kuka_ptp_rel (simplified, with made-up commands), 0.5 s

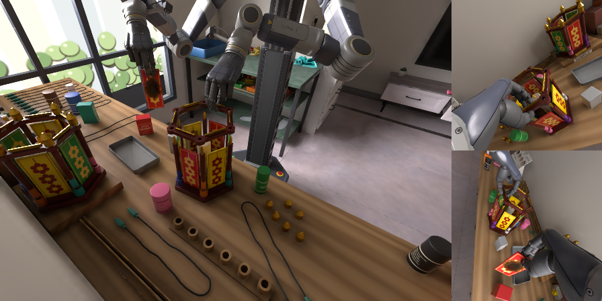R joints 42 46 -34 90 55 -97 -34, 528 -245 1053, 0 0 -100, 70 71 0, 0, tips 15 39 123, 23 50 125, 6 51 125, -10 43 56, -22 42 51. L joints 20 62 -78 93 23 -83 64, 555 22 1019, 11 -1 -99, -99 2 -11, 11, tips 15 -33 124, 24 -59 125, 6 -59 125, -10 -43 56, -22 -41 51. Torso joints 666. Base. Camera 1035 294 1307, -69 -34 -64, -47 88 4

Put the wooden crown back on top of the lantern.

R: PTP_REL {A1 -0.05, A2 0.16, A3 0.05, A4 0.05, A5 0.07, A6 -0.13, A7 0.15}
L: PTP_REL {A1 0.29, A2 -0.79, A3 -2.29, A4 -0.35, A5 -2.16, A6 1.03, A7 2.50}
L: GRIP(0.0)
L: SET_thumb({thumb_x -0.1, thumb_y 5.9, thumb_z 2.3})
L: SET_index({index_x 0.0, index_y -1.6, index_z 0.6})
L: SET_middle({middle_x -0.5, middle_y -1.1, middle_z 0.2})
SET_torso({t1 -1.2})
